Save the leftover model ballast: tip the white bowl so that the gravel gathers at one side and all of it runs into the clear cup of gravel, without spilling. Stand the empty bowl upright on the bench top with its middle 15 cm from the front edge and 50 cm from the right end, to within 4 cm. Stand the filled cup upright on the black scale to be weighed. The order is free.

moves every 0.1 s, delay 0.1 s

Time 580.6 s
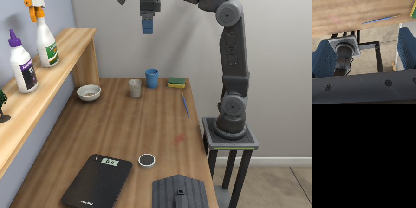C533 R494575496500600500501500600094

hold
R499504502500501500500
R497510506500503501500
R495520512501507502500
R492529517501510502500
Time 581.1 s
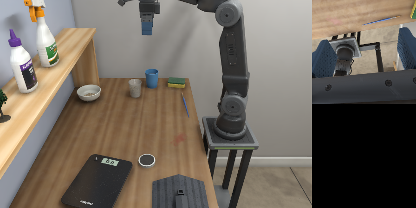C533 R493579498499600501506500600094

R490537522501512503500
R488543525501514503500
R488546527502516504500
R487547527502516504500
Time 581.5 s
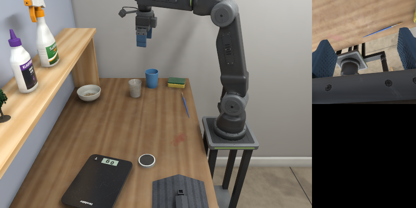C533 R488596508495600503525499597094

R488547528502516504500
R488547528501516504500
R488547528501516504500
R487547527502515504500
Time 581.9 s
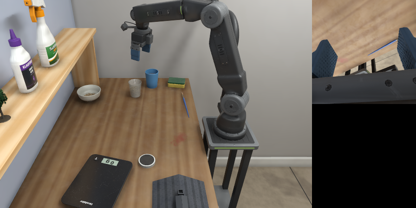C533 R483616520490599506547499588094

R488545525502514503500
R489544522502513503500
R490541519501510503500
R492539515501507502500
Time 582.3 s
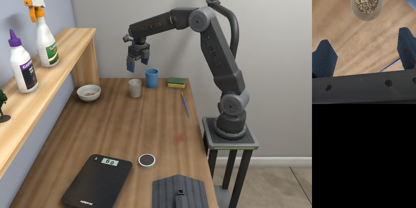C533 R479635530488599510562500578094

R494532510501504501500
R496524506501502501500
R498513503
R499505501
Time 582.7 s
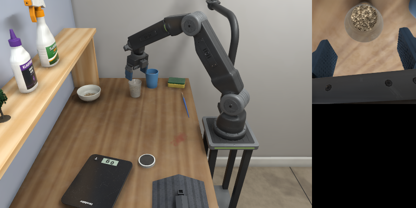C533 R477645533487598512566500575094

hold
hold
R499506501
R498514502
R497522502
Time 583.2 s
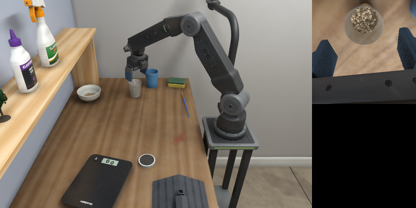C533 R477647533487598512566500576094

R497526503
R497529503
R497528504500500500460
R497523503500500500460
